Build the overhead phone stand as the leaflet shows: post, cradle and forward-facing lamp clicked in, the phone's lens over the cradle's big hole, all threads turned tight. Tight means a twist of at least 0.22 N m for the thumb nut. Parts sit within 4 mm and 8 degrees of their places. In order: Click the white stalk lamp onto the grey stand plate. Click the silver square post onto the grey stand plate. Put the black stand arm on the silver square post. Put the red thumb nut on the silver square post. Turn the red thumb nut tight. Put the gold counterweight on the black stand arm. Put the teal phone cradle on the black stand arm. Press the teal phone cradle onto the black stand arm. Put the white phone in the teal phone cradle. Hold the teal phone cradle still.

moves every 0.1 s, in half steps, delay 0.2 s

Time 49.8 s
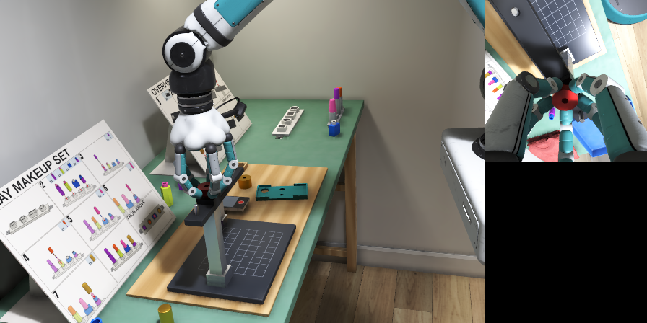C525 R473610464500600499471499404028t500478647i519494647m512517647r486519647l478493646e560494453

R502500500498602500500
R502500500498602500500
R502500500500602500500
R502500500500602500500
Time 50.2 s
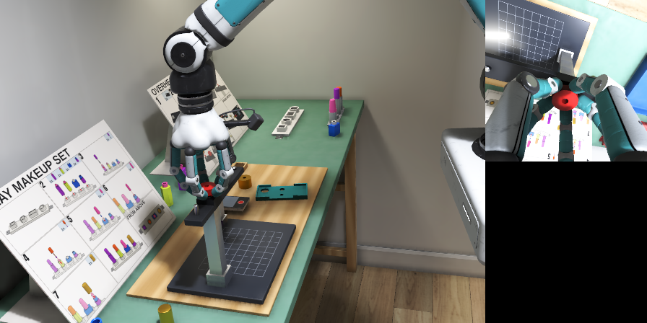C525 R473610464499600499412499452028t500478647i519494647m512517647r486519647l478493646e560494453

R502500502498604500500
R502500502498604500500
R502500502500602500500
R502500502500602500500
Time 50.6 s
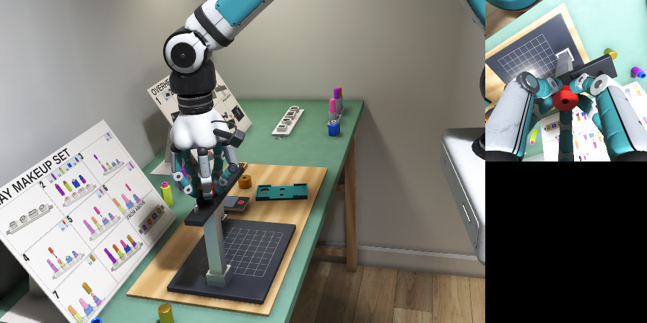C525 R473610464499600500402499518028t500479647i519494647m512517647r486519647l478493646e560494453

R502500502500602500500
R502500502498602500500
R502500502498604500500
R502500502500604500500
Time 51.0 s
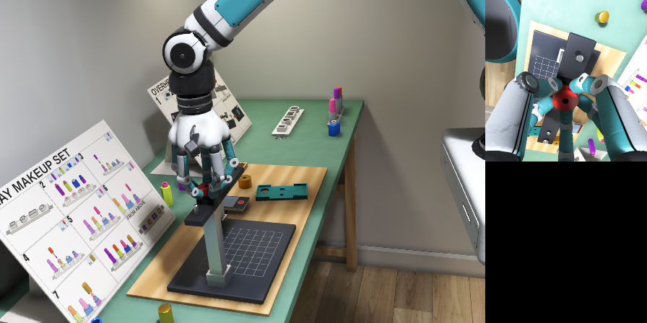C525 R473610464499600500443499582028t500478647i519494647m513517647r486519647l478493646e560494453

R502500502500602500500
R504500502500602500500
R504500502500602500500
R504500502500602500500
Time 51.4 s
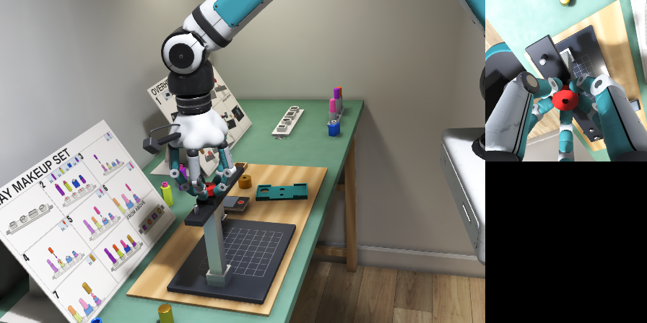C525 R473610464499600501526499596028t500478647i519494647m513517647r486519647l478493646e560495453

R504500502500602500500
R504500502500604500500
R504500502500594500500t499510495i486506493m489489492l514501494
R504500502500556500500
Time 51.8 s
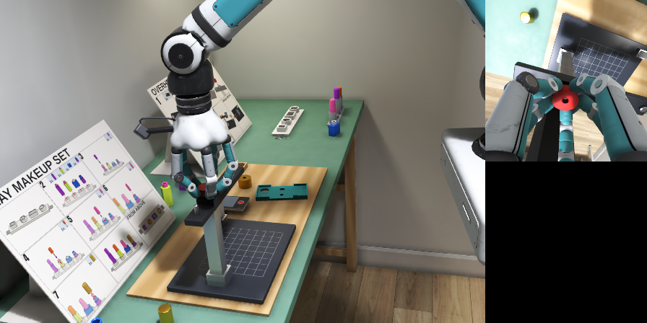C525 R473610465500600501586500551028t500478647i519494647m513517647r487519647l478493646e559495453

hold
hold
Ri487506493m490489493r509489493l513503494
Rt500505498i494503497m495495497r505494497l506501497
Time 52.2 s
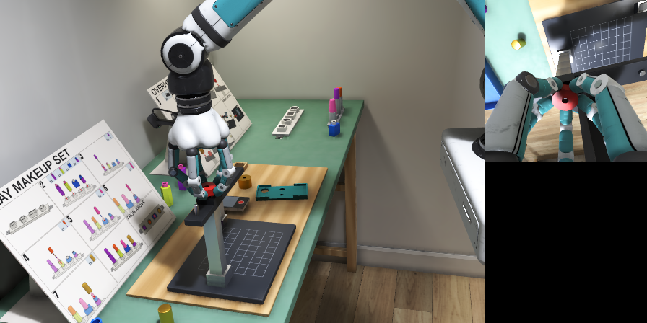C525 R473610465500600501600500508028t500478647i519494647m512517647r486518647l478492646e559495453

Rt500499500i500500501m500499500r501500500l501500500
Ri501500500m500501500r500501500l499500500
Rm500501500r500501500l499500500
Rt500500499i500500499m500501499r499501499
Rt500499500i501500500m501501500r499501500l499499500
Rt500495500i506498500m503505500r497504500l495498500
Rt500491500i511496499m506508500r495507500l491497500
Ri509497499m505507499r497505500
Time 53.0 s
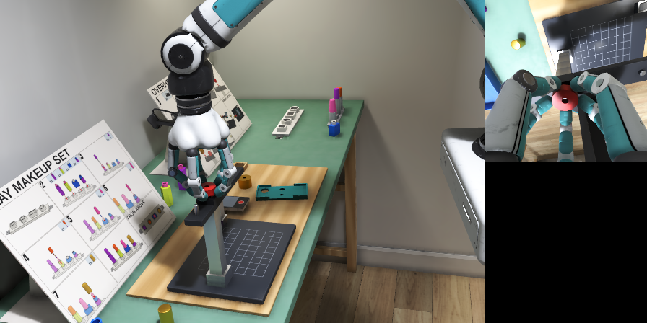C525 R473610465500600501600499508033t500476647i521493647m514519647r485520647l476492646e559495453

Rt500496500i505498500l496499500
Rm501501500l500501500
Rt500501500
R502492502
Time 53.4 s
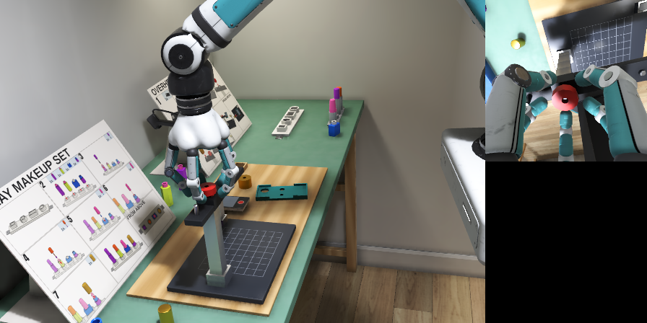C525 R473610465501600501600499509049t500467647i531490647m519526646r481526647l468489646e559495453

R502484500l501500500
R502482500498472502500
R502490500498430502500
R502496500500404500500
R502498500500396500500
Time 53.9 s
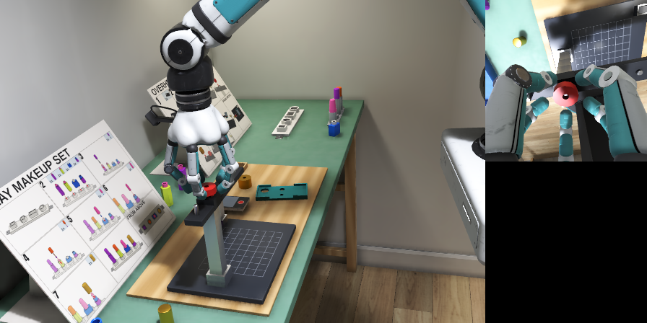C525 R473608465500600500599500517048t500468647i531490647m519526647r481526647l469490646e560494453

R504498500500396500500
R504498502500396500500
R502498502500396500500
R502498502500396500500
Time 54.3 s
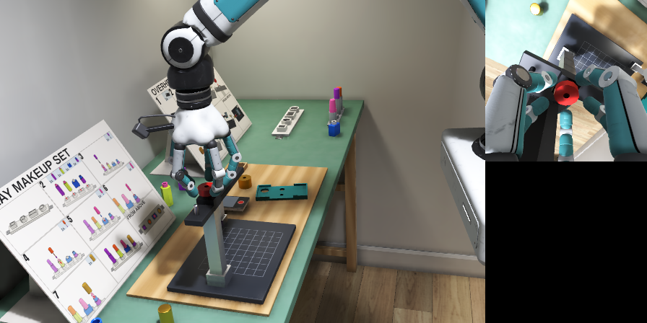C525 R473608464500600500560500580048t500468647i531490647m519526647r481526647l469490646e561494453

R502498502500396500500
R502498502500396500500
R502498502500396500500
R502498502500396500500
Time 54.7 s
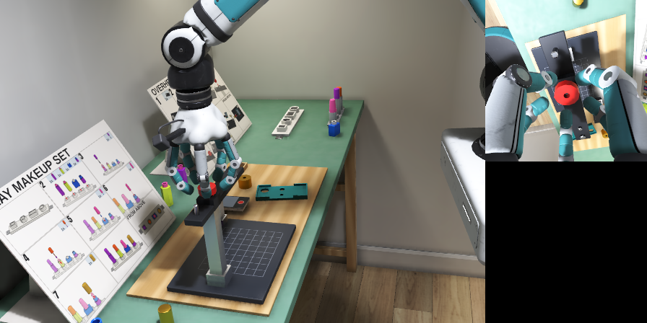C525 R473608464500600500485500599048t500468647i531490647m519526647r481526647l469490646e561494453

R502498500500396500500
R502498500500396500500
R504498502500396500500
R504498502500396500500
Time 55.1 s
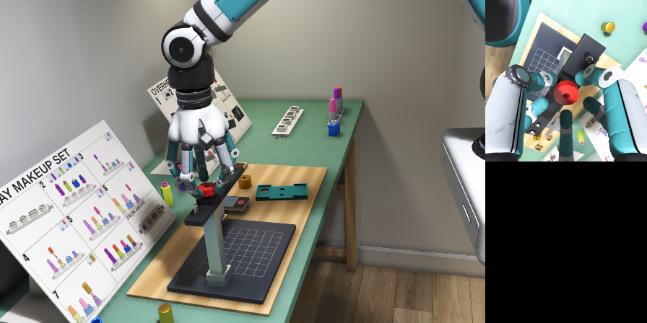C525 R473608464499600500419499559048t500468647i531490647m519526647r481526647l469490646e561494453

R502498502500396500500
R502498502500396500500
R502500502500396500500
R502498500500394500500
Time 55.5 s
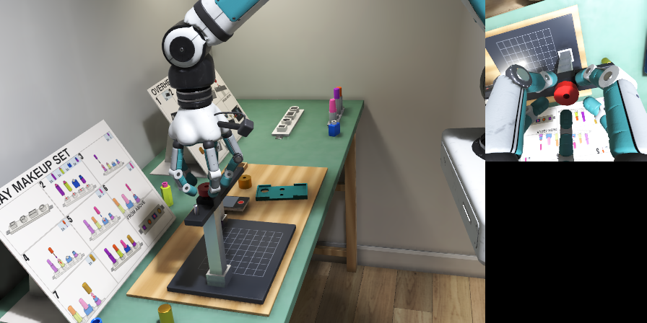C525 R473608464499600500401499484048t500468647i531490647m519526647r481526647l469490646e561494453

R502498500502394500500
R502498502502396500500
R502498502500396500500
R502498502500396500500
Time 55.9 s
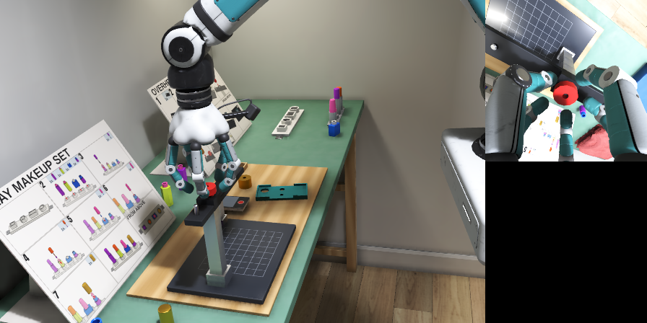C525 R473608464500600500443500418048t500468647i531490647m519526647r481526647l469490646e561494453

R502498502500396500500
R502500500500396500500
R502504500500396500500
R502508502500396500500
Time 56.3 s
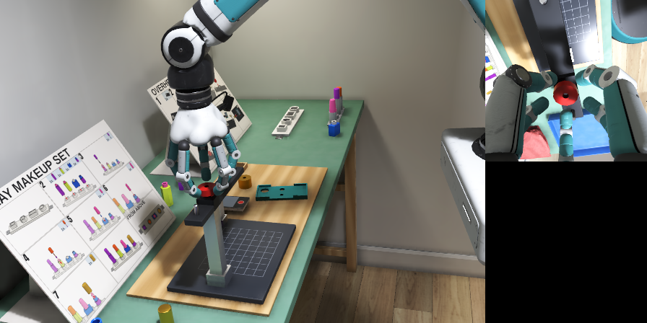C525 R473608464500600500508500400048t500468647i531490647m519526647r481526647l469490646e561494453

R502508502500396500500
R504506502500408500500
R504502502500448502500
R502500502
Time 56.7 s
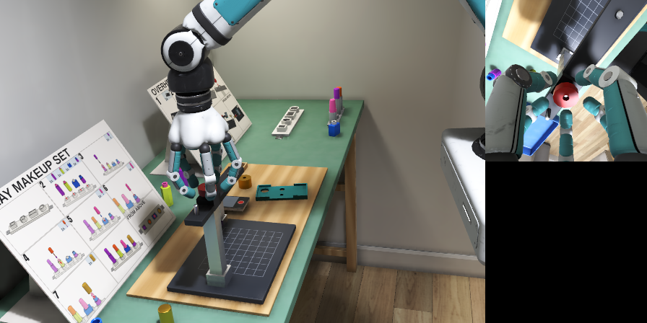C525 R473609464500600500583500444048t500468647i531490647m519526647r481526647l469490646e560494453

hold
hold
Rt500503500i497501500m498498500r502498500l502501501
Rt500506500i494502500m497496500r503496500l504501501
Rm497496500r503496500l505502500
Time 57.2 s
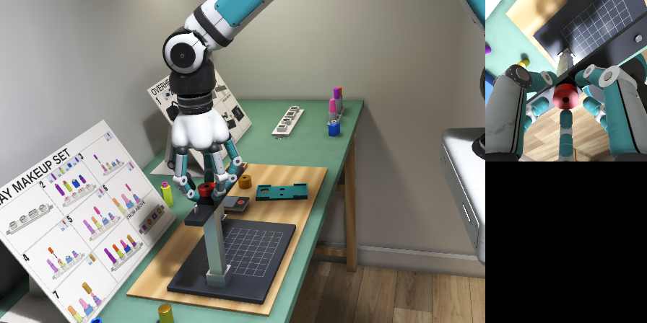C525 R473610464499600500593501464048t500468647i531490647m519526647r481526647l469490646e560494453

Rt500506500i494502500m497496500r503495500l506502500
Rt500506500i494502500m497496500r503495500l506502500
Rt500506500i494502500m497496500r503495500l506502500
Rt500501500i494502500m497495500r503495500l506502500
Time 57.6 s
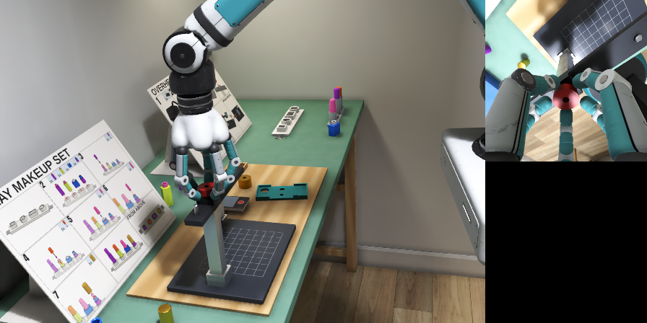C525 R473610464499600500593501464037t500474647i525492647m516522647r484522647l474492647e560494453

Rt500500499i498501499m497495499r501499499l506502499
Rt500505497i494502496m497496497r504496497l505502497
Rt500510496i489504494m495493495r506492495l509503494
Rt500513495i485505492m492490493r509488493l514505492
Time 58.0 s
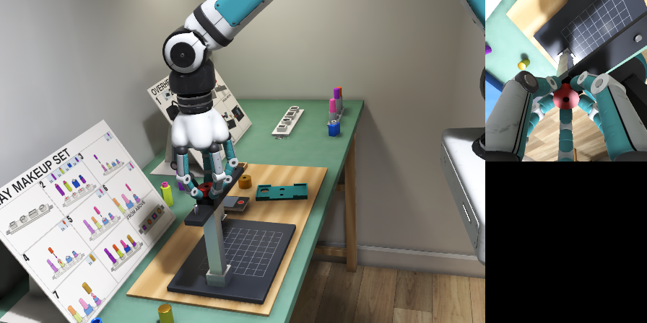C525 R473610464499600500593501464031t500476647i522493648m514518648r486519647l478493648e560494453

hold
hold
R504498500498500498500i485504493m492489494l513504494
R504498500498512498500
R502498502500550498500
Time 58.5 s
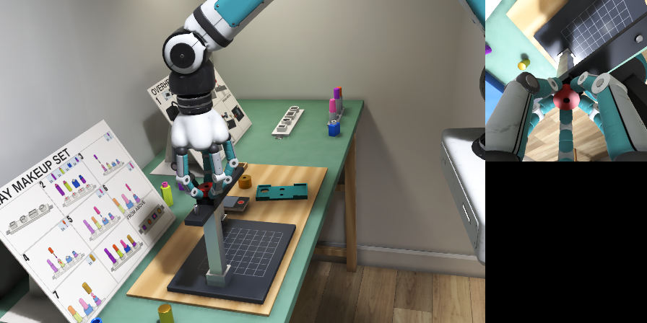C525 R473610464499600500593501464029t500478647i521494647m513518646r487518647l479493646e560494453

R504498500500586498500
R504498500500602500500
R504498500500604500500
R504498500500602500500
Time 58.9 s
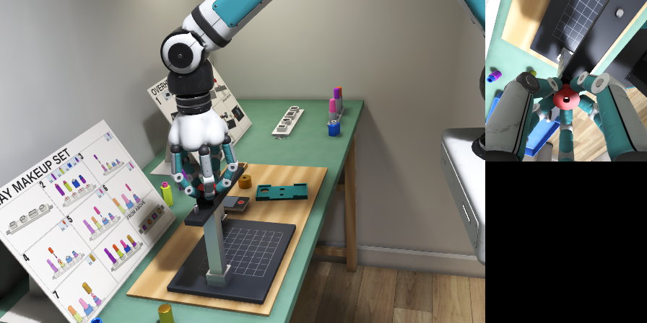C525 R473610464500600500568500427029t500478647i521493647m514518647r487518647l479494647e559495453

R502500500500602500500
R502500500498602500500
R502498500498602500500m491490493l513503493
R502498500500604500500
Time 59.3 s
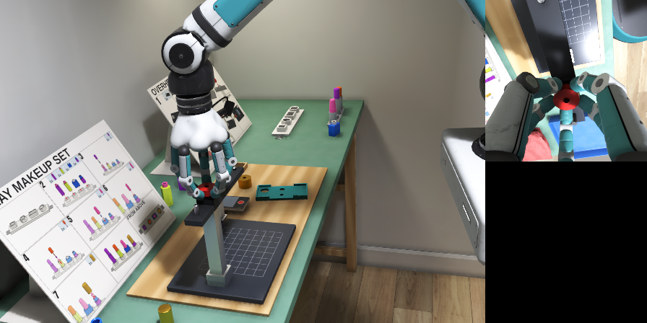C525 R473610465500600500498500400029t500478647i521493647m514518647r487518647l479494647e560495453

R502498500500604498500
R502498500500602500500
R502498500500602500500
R502498500500602500500
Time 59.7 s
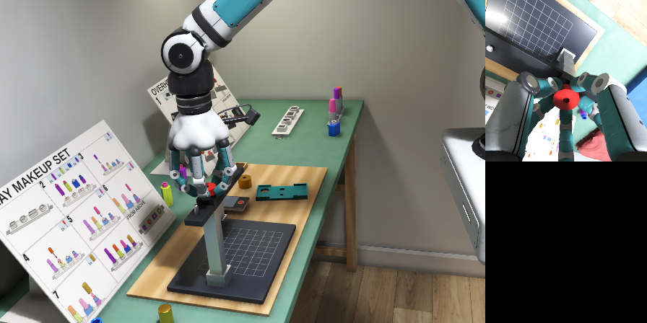C525 R473610465500600500428500431029t500478647i521493647m513518646r487518647l479493647e559495453

R502498500500602500500
R502498500500604500500
R502498500500604500500
R502498502500602502500
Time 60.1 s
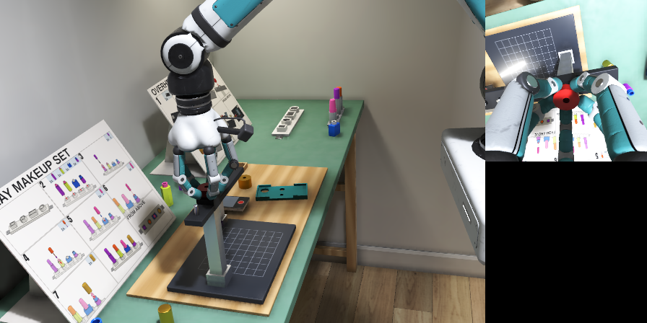C525 R473610464501600500400501501029t500478647i521493647m513518646r486518647l479493647e559495453

R502498502500602502500
R502498500500602500500
R502498502500602500500
R502498502500602500500i486503493l514502493
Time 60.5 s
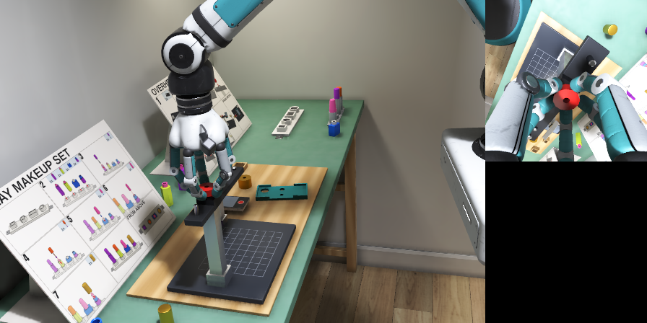C525 R473610464500600500423500564029t500478647i521493647m513518646r487518647l479493647e559495453

R502498502500604500500
R502498502500604500500
R502498502500602500500
R502498502500602500500
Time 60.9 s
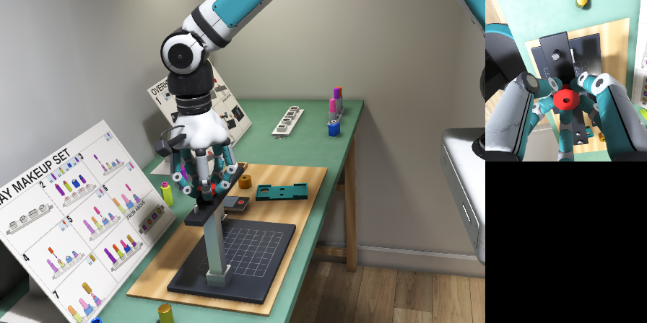C525 R473610464501600500500500600029t500478647i521493647m513518646r486518647l479493647e559495453

R502500500502602500500
R504498500502602500500
R504498502500602500500
R502500502500604500500
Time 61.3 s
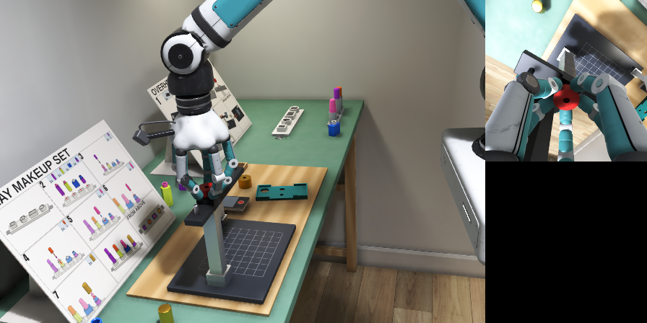C525 R473610464500600500570500571029t500478647i521493647m513518646r487518647l480493647e559495453

R504498502500588500500
R504498500500546500500
hold
hold
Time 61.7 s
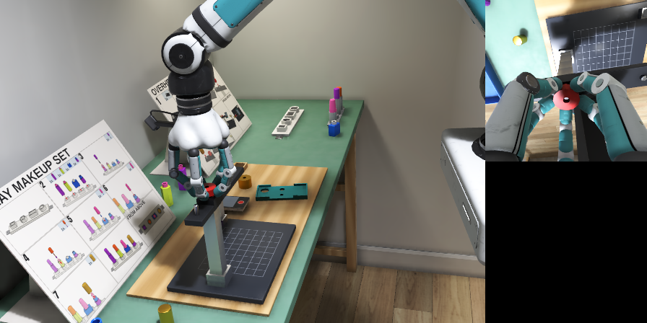C525 R473610464500600500599500512029t500478647i521493647m513518646r487518647l480493647e559495453

R502498502500500500500t500509495i487502494m493491495r508491494l511503495
Rt500504498i495501498m497496498r503496498l505501498
Rt500499500i501500500m500501500r499500500l500499500
R504498500500492500500
R502500500500456500500m500501500r500501500l499500500
R502500502500418500500t500499500i500500499m500501500r500501500
R502498502498402500500t500498500i501499500m502501500r499502500l497500500
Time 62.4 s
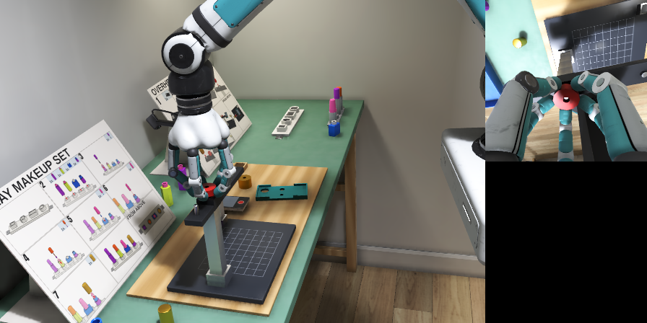C525 R473610464500600500599500512032t500476647i523493648m514519647r485519647l478492647e560495453

R502498502498398500500t500493499i505497499m504504499r497505499l494499499
R502498502500398500500m504505499r497504499
R502498502500398500500t500497500m502503500r498503500l496499500
R502498500500398500500i501500500l499500500
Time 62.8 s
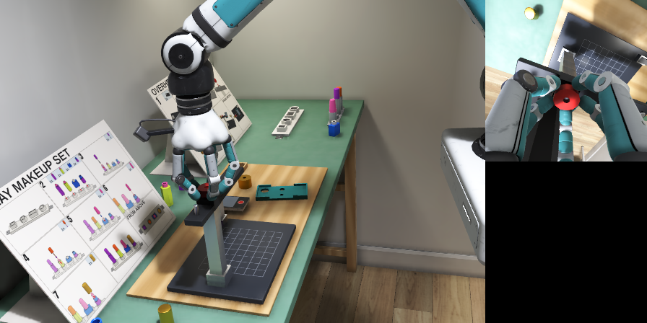C525 R473611464500600499569500572036t500474647i525493647m515521647r485521647l476492647e559495453

R502498500500398502500t500501500
R502498502498398502500m499499500
R504498502500398500500
R502498502500398500500
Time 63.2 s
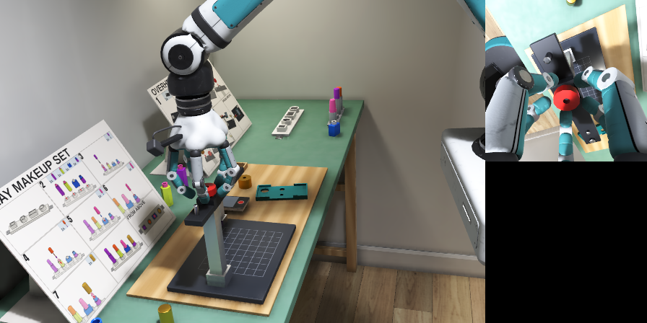C525 R473611464500600500499500600043t500471647i528491647m518524647r482524647l472491646e559495453

R502498500500398500500
R502498502500398500500
R502498502500396500500
R502498502500398500500
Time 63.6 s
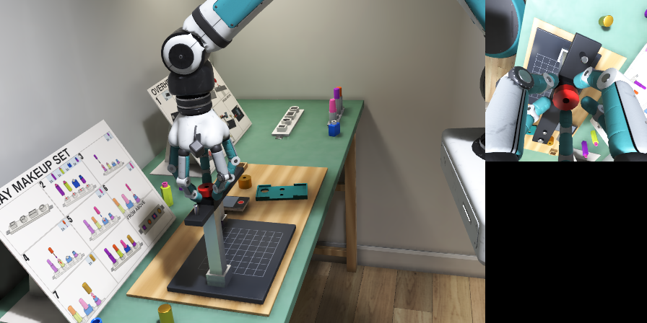C525 R473611464500600500429500570042t500471647i528491647m517523646r482524647l472491646e559495453

R502498502498398500500
R502498502498398500500
R502498502500398500500
R502498500500398502500
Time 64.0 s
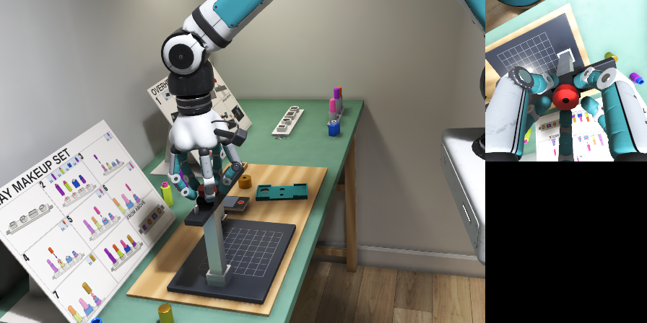C525 R473610464500600500400500500042t500471647i528491647m517523646r482524647l472491646e559495453

R502498500500398502500
R504498502500398500500
R504500502500398500500
R502500502500398500500
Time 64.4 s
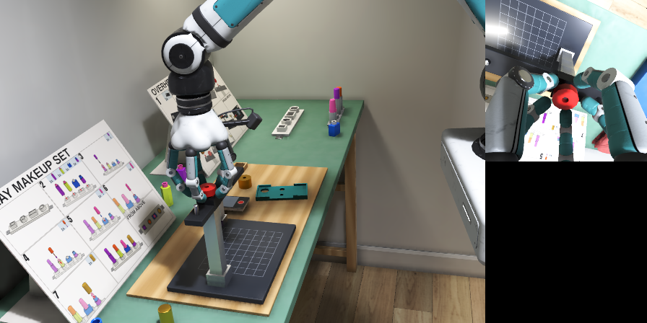C525 R473610464500600500429500430042t500471647i528491647m517523646r482524647l472491646e559495453

R502498502500396500500
R502498500500396500500
R502498500500398502500
R502498502498398502500
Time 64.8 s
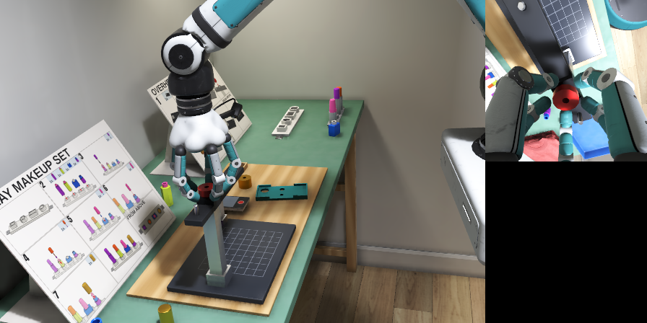C525 R473611464500600500499500400042t500471647i528491647m517523646r482524647l472491646e559495453

R502498502500398500500
R502498502500398500500
R502498500500408500500
R502498502500446500500
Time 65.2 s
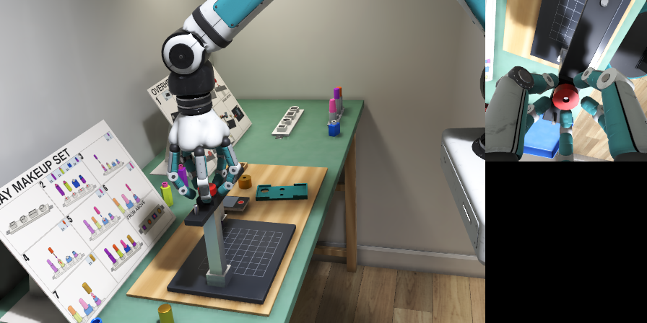C525 R473611464500600499562499422042t500471647i528491647m517523646r482524647l472491646e559495453

R502498502500482500500
hold
hold
R504496502t500502500i498500500m499499500r502498500l502501500
